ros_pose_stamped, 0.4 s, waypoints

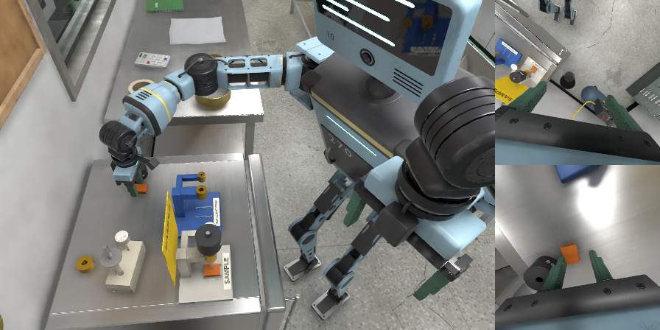R 638 -347 37, -1 0 -100, 60 80 -1, 44. L 451 290 461, 0 0 -100, 0 100 0, 110. Base. Camera 722 354 851, -39 -54 -75, -83 55 3
right_pose: {position: {x: 0.6375, y: -0.3466, z: 0.0368}, orientation: {x: -0.314, y: -0.949, z: 0.003, w: 0.004}}
right_gripper: {position: 0.0440}
left_pose: {position: {x: 0.4506, y: 0.2898, z: 0.4606}, orientation: {x: 0.000, y: 1.000, z: -0.001, w: 0.000}}
left_gripper: {position: 0.1100}
base: {forward: 0.0000, left: 0.0000, turn_left: 0.000}

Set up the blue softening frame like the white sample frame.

right_pose: {position: {x: 0.6210, y: -0.3484, z: 0.0339}, orientation: {x: -0.314, y: -0.949, z: 0.014, w: -0.033}}
right_gripper: {position: 0.0410}
left_pose: {position: {x: 0.4502, y: 0.2897, z: 0.4609}, orientation: {x: 0.000, y: 1.000, z: -0.001, w: 0.001}}
